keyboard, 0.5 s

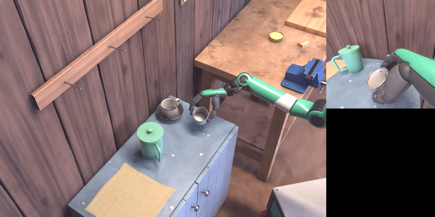R 126 1316 1181, -41 73 -55, -88 -16 45, 65, tips 21 15 153, 30 100 155, 6 101 155. Camera 1414, -3 73 68, 100 4 0

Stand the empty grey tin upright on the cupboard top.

> d25 f22 s6 k19 j3 x15
